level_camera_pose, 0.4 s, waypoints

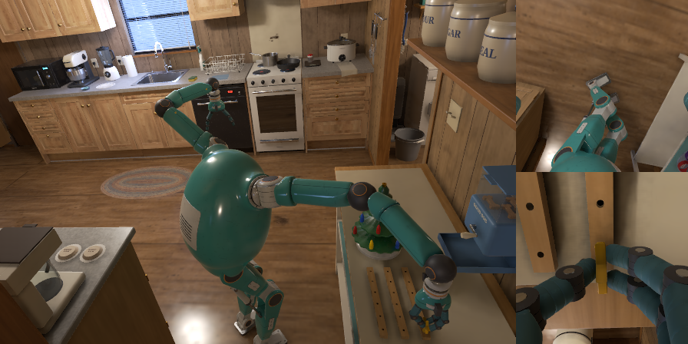R 389 940 585, 0 100 0, 99 0 -10, 3, tips 0 -11 145, 12 10 147, -12 9 147. L -302 730 1722, 0 100 0, 99 0 11, 126, tips 0 75 145, 12 -74 147, -12 -74 147. Base. Camera 1000, -6 53 85, 99 12 0
R597735396500600500599500490003t500500500i500500500m500500500 L425683680500600500599500511126t500500500i500500500m500500500 B500500500

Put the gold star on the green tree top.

R597725398500600500599500490000t500521489i500483492m500483492
